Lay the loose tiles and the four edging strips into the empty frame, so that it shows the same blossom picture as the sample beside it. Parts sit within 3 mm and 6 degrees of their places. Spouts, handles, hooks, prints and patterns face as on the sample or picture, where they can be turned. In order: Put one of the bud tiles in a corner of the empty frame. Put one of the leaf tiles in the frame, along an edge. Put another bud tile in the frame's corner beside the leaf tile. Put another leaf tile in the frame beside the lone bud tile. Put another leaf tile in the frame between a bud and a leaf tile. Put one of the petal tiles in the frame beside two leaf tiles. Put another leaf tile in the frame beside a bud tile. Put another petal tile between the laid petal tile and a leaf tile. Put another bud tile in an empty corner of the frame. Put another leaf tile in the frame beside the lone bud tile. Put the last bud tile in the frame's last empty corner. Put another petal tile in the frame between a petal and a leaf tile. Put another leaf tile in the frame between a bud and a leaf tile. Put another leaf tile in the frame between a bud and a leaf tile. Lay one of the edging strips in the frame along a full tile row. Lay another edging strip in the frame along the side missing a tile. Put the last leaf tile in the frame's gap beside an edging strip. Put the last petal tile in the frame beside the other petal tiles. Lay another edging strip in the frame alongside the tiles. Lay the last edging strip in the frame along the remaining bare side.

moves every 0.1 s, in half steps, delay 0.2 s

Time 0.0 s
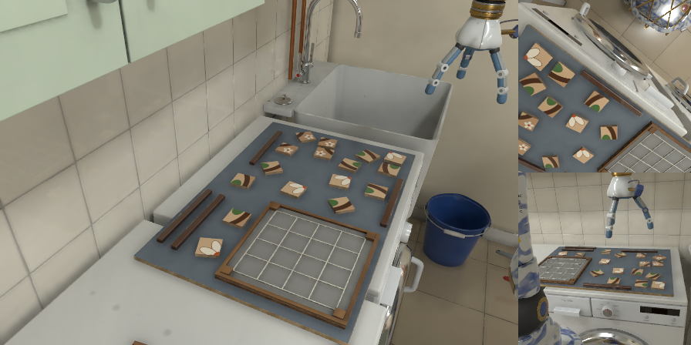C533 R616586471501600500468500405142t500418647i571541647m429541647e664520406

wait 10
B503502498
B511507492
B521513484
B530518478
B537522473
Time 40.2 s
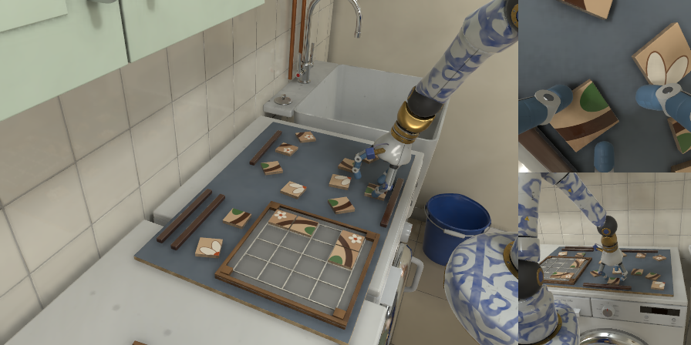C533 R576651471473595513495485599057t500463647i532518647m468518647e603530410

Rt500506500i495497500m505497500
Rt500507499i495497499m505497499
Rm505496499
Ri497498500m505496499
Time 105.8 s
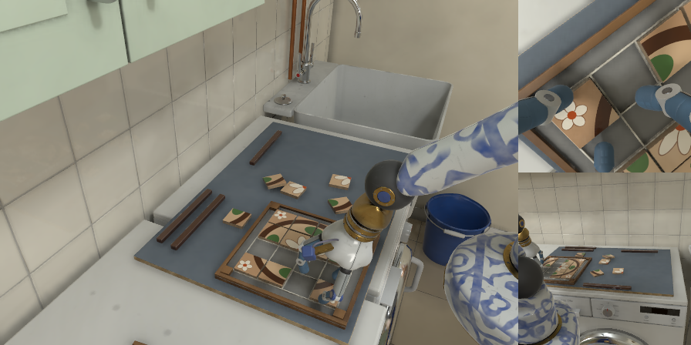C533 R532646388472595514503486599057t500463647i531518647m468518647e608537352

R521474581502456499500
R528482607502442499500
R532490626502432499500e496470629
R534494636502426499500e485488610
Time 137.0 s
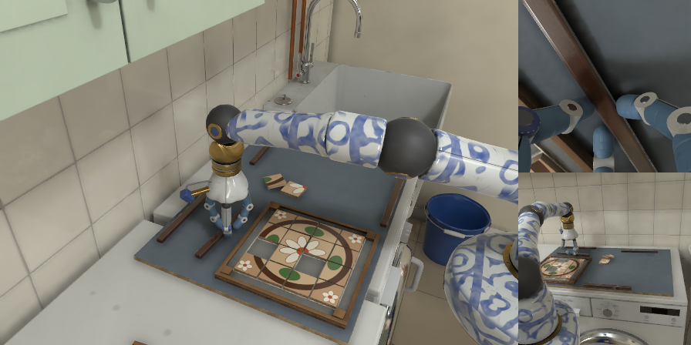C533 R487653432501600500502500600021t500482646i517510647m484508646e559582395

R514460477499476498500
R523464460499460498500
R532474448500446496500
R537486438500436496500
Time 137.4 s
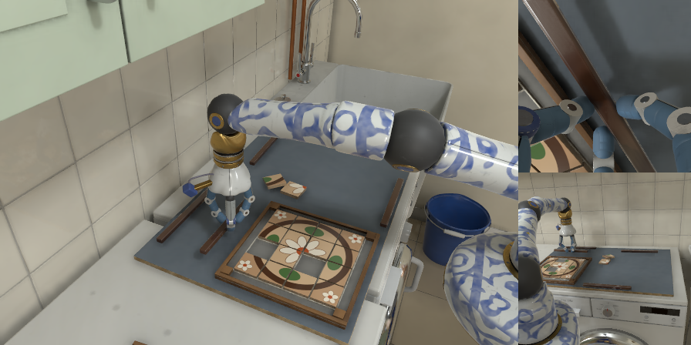C533 R489646429501600500490500599021t500482646i517510647m484508646e560578393

R539494437500432496500i495496498m504501499e525460441
R540498436501430495500e527464441
R539498434501430495500e529464447
R539498434501430495500
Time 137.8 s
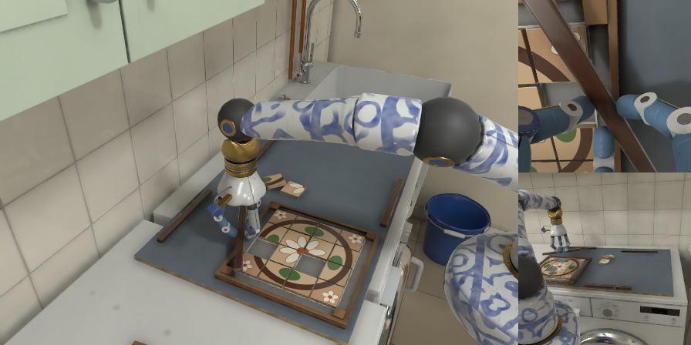C533 R497644416504600500445502584021t500482646i517510647m484509646e565567381

R539498437501432495500i495497498m503498499
R539498434503430493500
R539500434504432495500
R538504439502436496500
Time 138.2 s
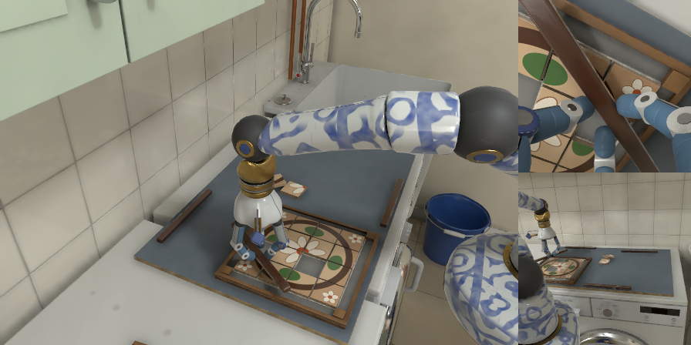C533 R505644402506600504411504546021t500482646i517510647m484509646e572559371

R533510447502444496500e531478470
R524516462502460496500e519492474
R515520475501474497500
R507512489500488500500
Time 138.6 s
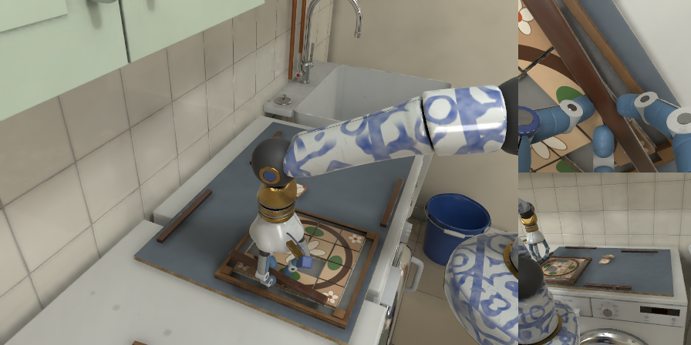C533 R512645390506599509400505503020t500482646i517510647m485508646e580552364

R502502496500496500500m503501499
hold
hold
R499506503498502497500
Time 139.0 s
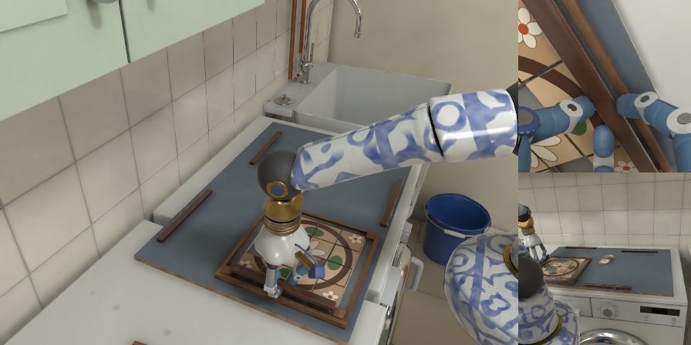C533 R513647388505599510400506494020t500482646i517510647m485508646e582552361

R498510504498502492500
R498512504498502492500
R500508500498500497500
R500504500
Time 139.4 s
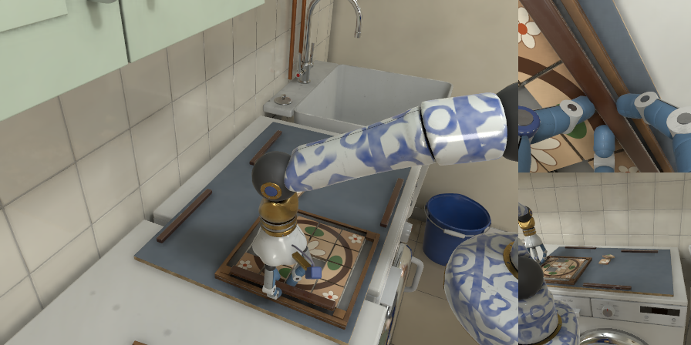C533 R513649388509599509401510495020t500482646i517510647m485508646e580553362

R500502500
R497502502
R497502502500498500500m502499499
R497502502t500499500i497499499m500501500
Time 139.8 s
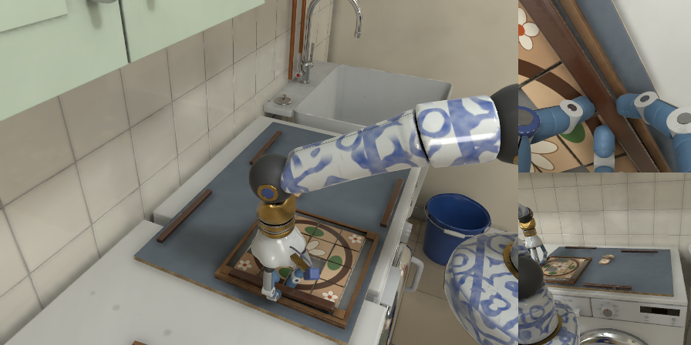C533 R513650388510599508401510495020t500482646i517509647m485508646e579555363

Rt500495500i501502499m496503500
Rt500493501i505504500m494505501
Rt500493500m493505501
Rt500496500i505503500m494505501
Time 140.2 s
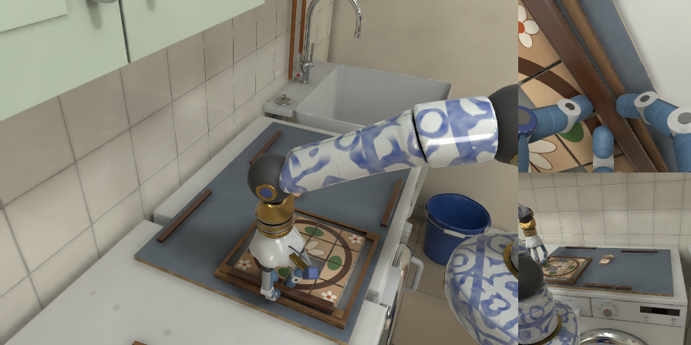C533 R512650388510599508401510494023t500479646i517510646m483508645e578555363

Ri505503501m494505502
Rm494504501
R500496500i501500500
R500488500i499499500m495504502
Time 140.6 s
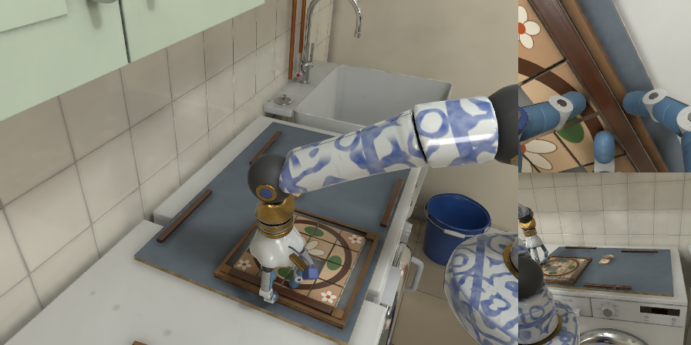C533 R512650388510599508401510494034t500474646i523513647m479512646e578555363

R501478502499522503500m498501501
R503472501499556505500m502499500
R503470501497584511500m503498499
R502470503497602514500e518488484
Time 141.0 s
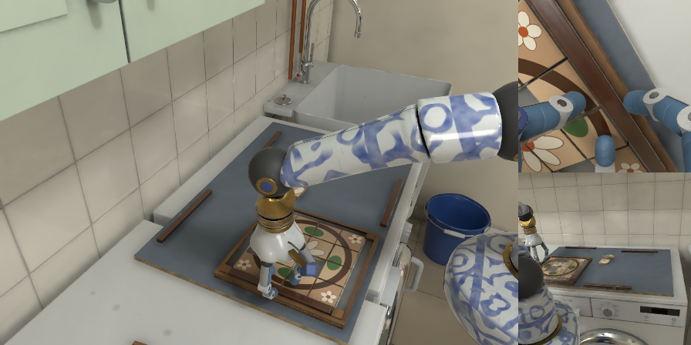C533 R513647388509599507401509506038t500474646i523513647m475515647e579554363

R504474502497604514500e518492480
R504482502497598511500m501499500e517494478
R503488501498570508500
R501494502499532503500
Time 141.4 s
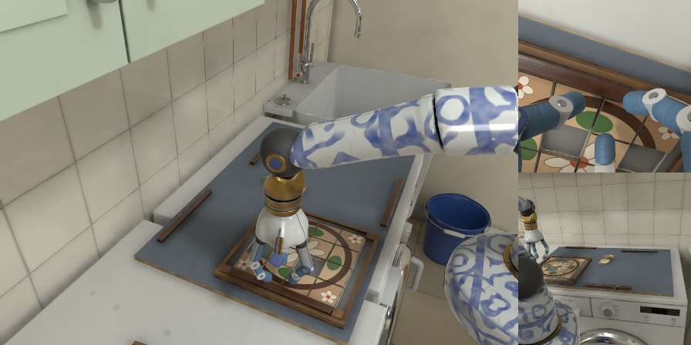C533 R513641388502600501429501570036t500474646i522513647m477513646e583551360

hold
R498500501500500500500
hold
R501502497502500499500
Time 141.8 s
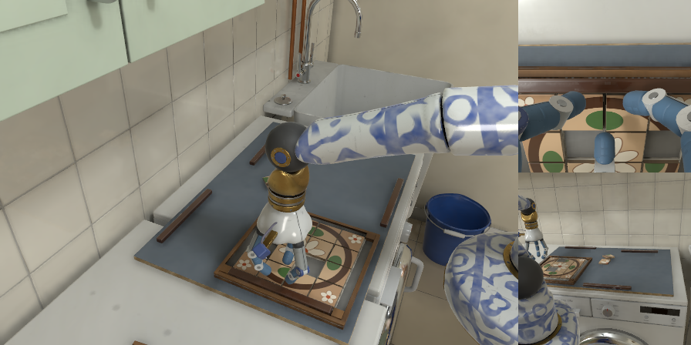C533 R513640389500600500446500584035t500474646i522513647m478513646e584551358

R499508494505500497500
R494514490509500495500
R493520488510500494500
R494522490509500495500
R494522490510500497500
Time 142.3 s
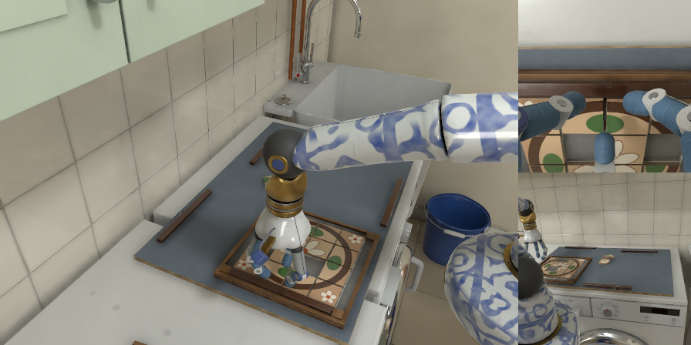C533 R513642388502600503447498585035t500474646i522513647m478513646e583553357

R496524493508500498500
R498526497
R500522500
R500514500
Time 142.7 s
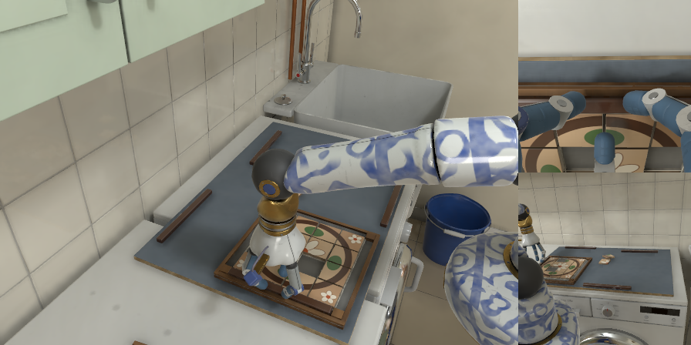C533 R511647386506599510447494584035t500474646i522513647m478513646e581558354

R499508498
R498502497
R497500495
R496500493
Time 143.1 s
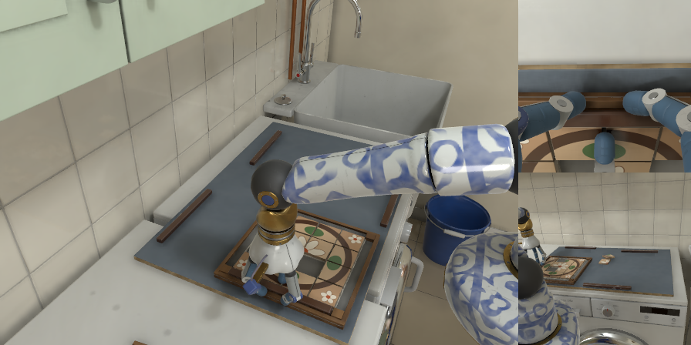C533 R511650385505599510447494584035t500474646i522513646m478513646e580560353

hold
hold
R503498501
R502496503
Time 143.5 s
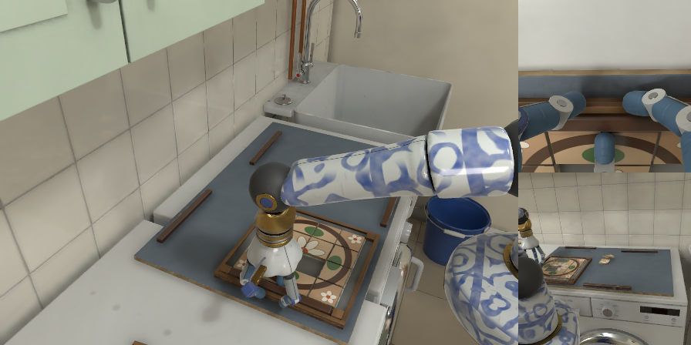C533 R510650384505599510446494584035t500474646i522513647m478513647e580560353

R502496503
hold
hold
R500498500
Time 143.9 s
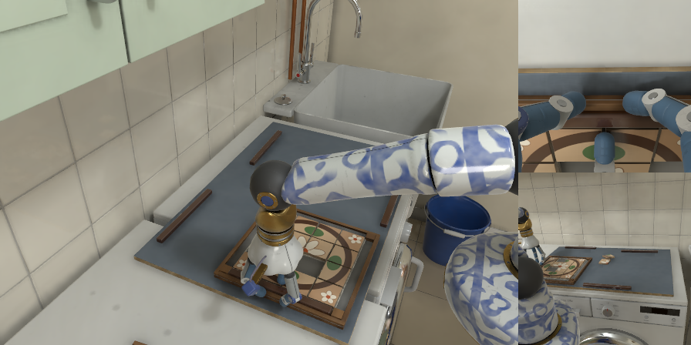C533 R511650385505599510447494584035t500474646i522513647m478513647e580560353

R501492502
R501482502
R503476505497500502500
R505472509492500502500
R507470512490498503500
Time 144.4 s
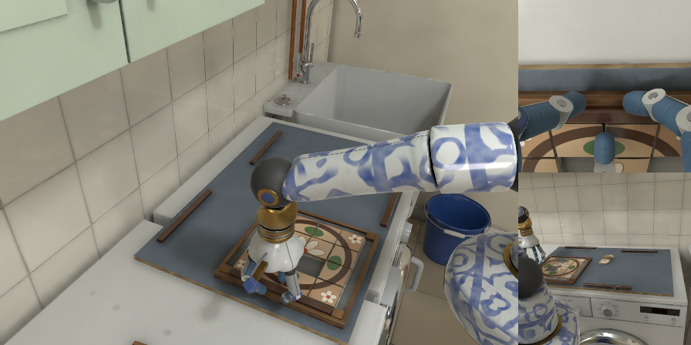C533 R511648385505599510447494584035t500474646i522513647m478513647e580559353

R510472513490498506500e514474512
R510478513490498506500e514478512
R509484511491500505500e511480514
hold
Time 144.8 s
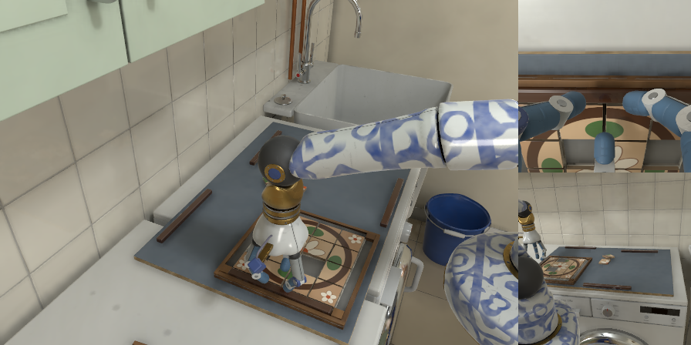C533 R512642387502600504446498584035t500474646i522513647m478513647e583553356

hold
R500500500
hold
hold
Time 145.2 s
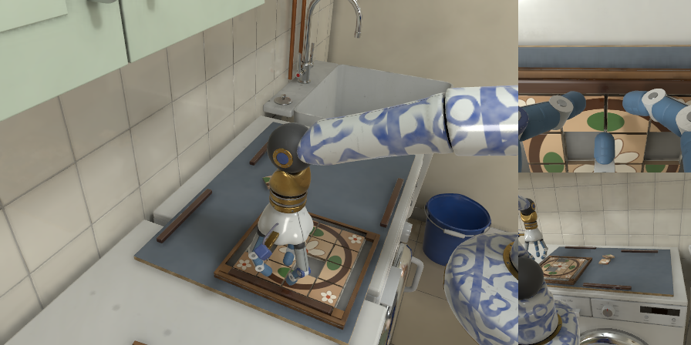C533 R513640388500600500446500584035t500474646i522513647m478513647e585551358

hold
R486500516500502504500t500501500i497499499m502499499
R469500533499506510500t500503499i496498498m504498498
R449500554499514514500t500501500i498499500m502499500
R433500571500518519500i501501501m499500501
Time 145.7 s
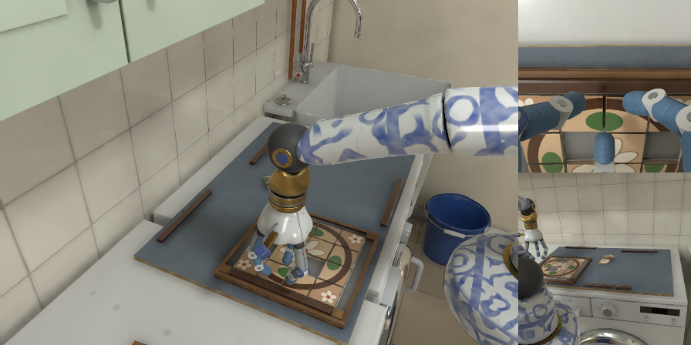C533 R512640389498600500446499584035t500474646i522513647m478513646e584551359

R420500584500520523500m498501501
R417500588501522525500e459530541
R416498589502522527500e459536541
R415500587505522527500
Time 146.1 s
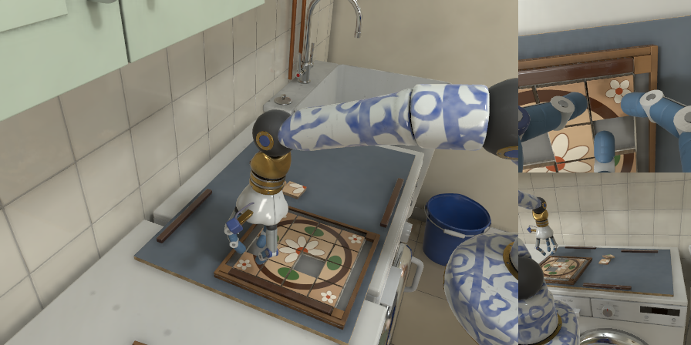C533 R499640403486599501457493590032t500475646i521512647m479512646e577555367

R414500590505522527500
R414500590507522526500
R413500588507522526500
R415502587509522527500
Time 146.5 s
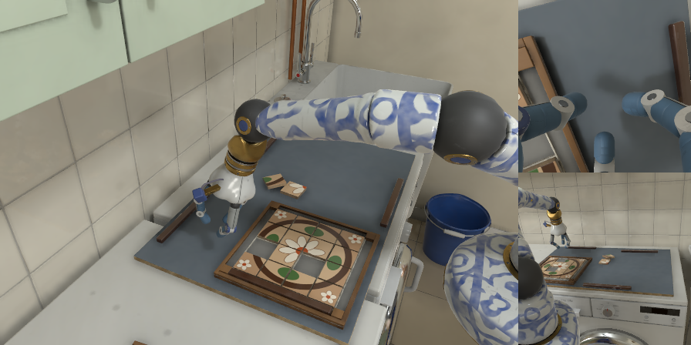C533 R480640423470595508475484595033t500475646i521513647m478512646e568564377

R422510580508520525500
R429520571509518523500
R447532551506514517500
R466538532505508511500
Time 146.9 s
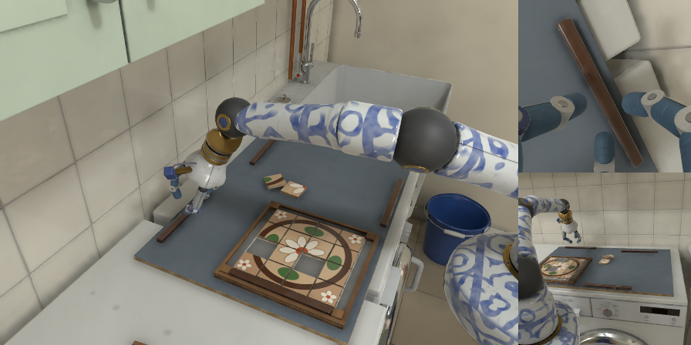C533 R463641441456588519493476597033t500475646i521513647m478512646e561576390

R483524515
R494508506
hold
hold
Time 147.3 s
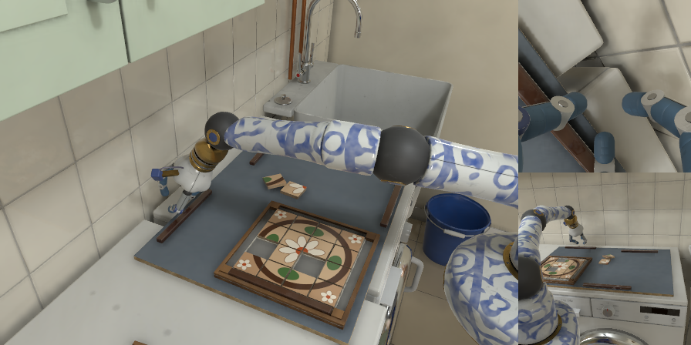C533 R455647450451584525502472596033t500475646i521513647m478512646e558587397

R500508500501502502500
R501518502
R501518502
R501514502
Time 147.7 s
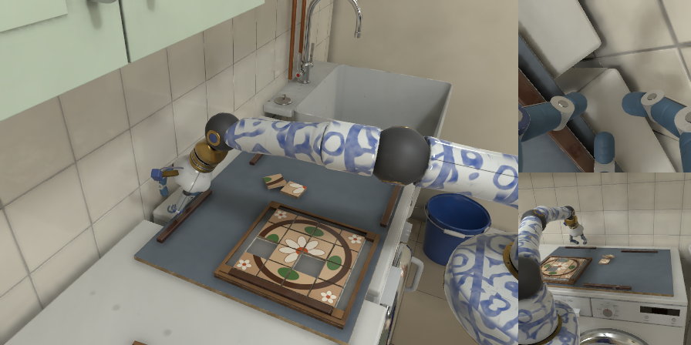C533 R455648450451583526502472596033t500475646i521513647m478512646e558587397

R500510500499500503500
R502506499
R509502495e500494481
R520502490
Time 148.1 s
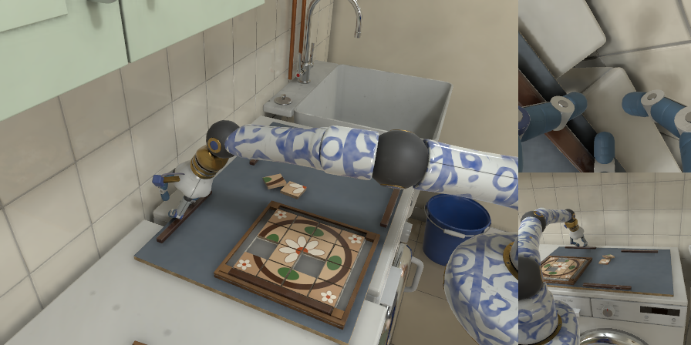C533 R455651450450583526503472596033t500475646i521513647m479513646e558588396

R534500482m498499501
R548500475m497498501
R556500473m496498501
R560500471m496498501
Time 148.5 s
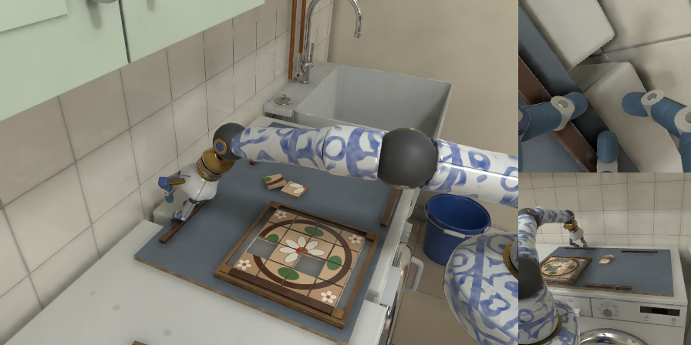C533 R459652448449582525503472596032t500475646i521513647m481514646e559583390

R560502471501502497500m495498501
R558502472t500499501
R554502474
R548502478m495498501e523466477
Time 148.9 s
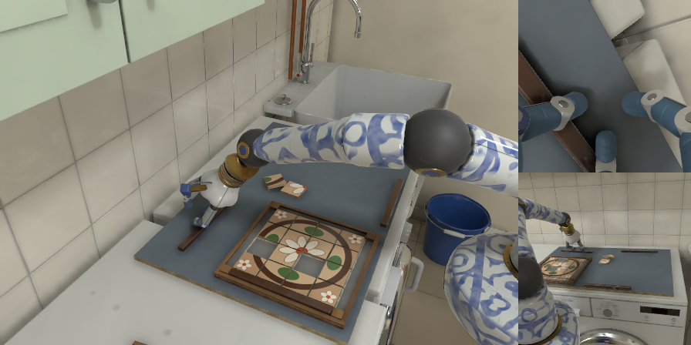C533 R471652442449582526503472596032t500476646i521513647m480513647e564570381

R535502484e517476482
R523502488e512486488
R511502495m495498500
Rt500498500
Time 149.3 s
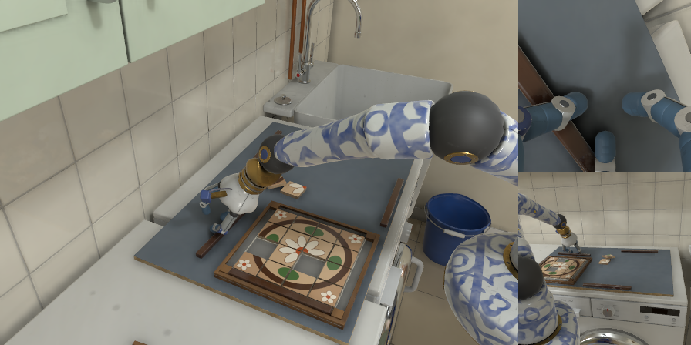C533 R480652437450582526503472596033t500476647i521513647m479513647e569562376

hold
hold
R500496500
R500490500
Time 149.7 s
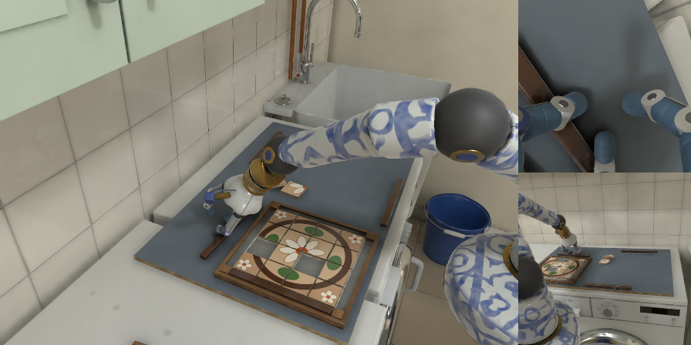C533 R482652436450583526503472596033t500475646i521513647m479512646e570561375

R498482501
R498476501500502500500t500499500i502501500m498501501
R499466498498508497500m501502500
R502458496495518491500m502502500
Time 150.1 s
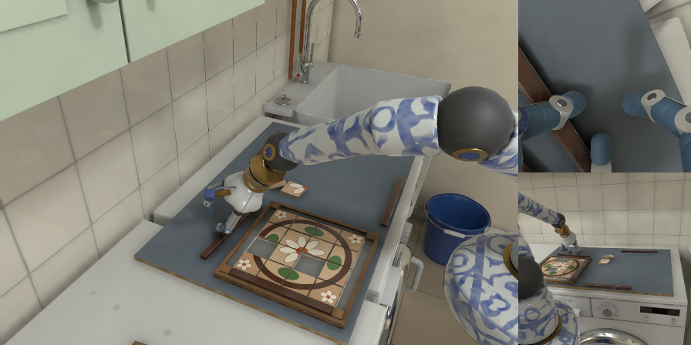C533 R482649436450583526503472596036t500474647i521513647m475511647e570561375

R504460495489534486500
R506470494486546481500m502501500
R508486493482552478500
R509496495479554480500
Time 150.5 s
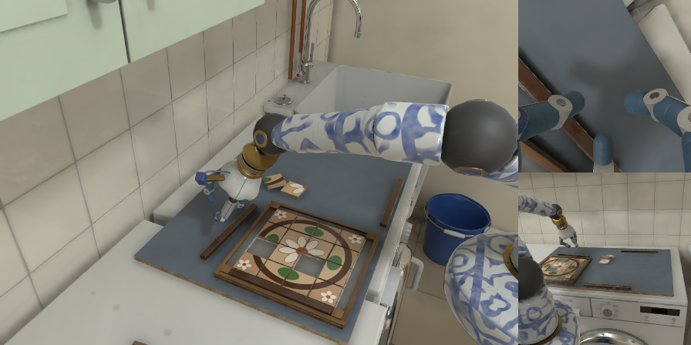C533 R483641435462588529519477595038t500473647i523514647m476513647e570563370

R510500497475556482500
R511500495473556483500
R511500495471556487500
R511502495470554490500
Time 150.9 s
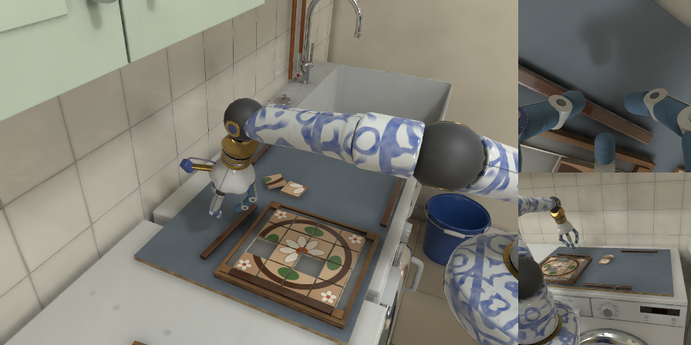C533 R486640434486596525553486584037t500473647i523514647m477513647e564573374

R511504495471550494500
R511506498474546495500
R508506498480534498500
R504508500487522498500e496510516
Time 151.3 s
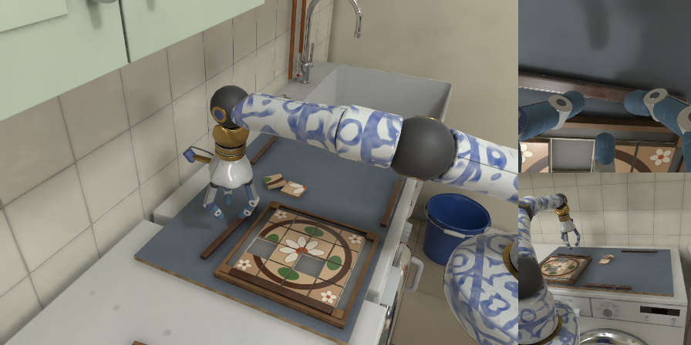C533 R488641433498600508581497559037t500473647i523514647m477513647e561577386

R502506499493510500500e499508505
hold
R500500500
hold
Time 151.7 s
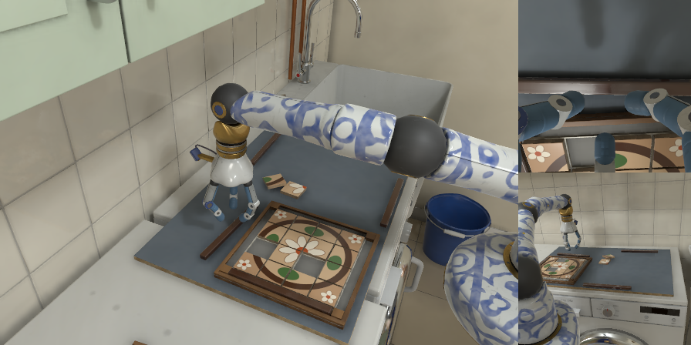C533 R489642432500600500588500547037t500473647i523514647m477513647e560579391

R500500500500494500500
R501506502500466500500
R501512502500434500500
R503518501500410500500
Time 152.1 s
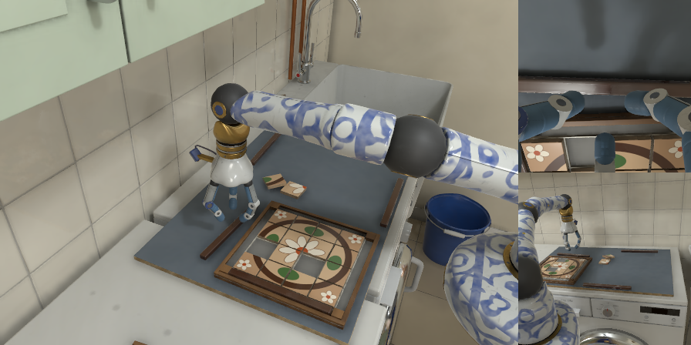C533 R489643432500600500586500551037t500473647i523514647m477513647e560579391

R503522501502400499500
R503524501502402499500e498508497
R503526501500412500500
R501528502500446500500
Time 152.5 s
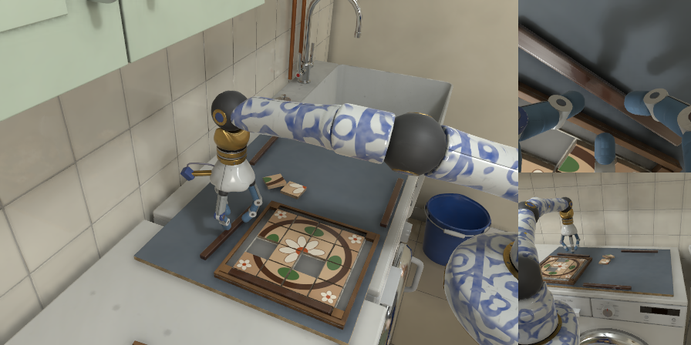C533 R490647432500600500536500593037t500473647i523514647m477513647e560578392

R500528500500480500500t500503500i497498500m503498500
R500522500t500509500i495497500m505497500
R500514500t500505500
Rt500505500i495497500m505497500
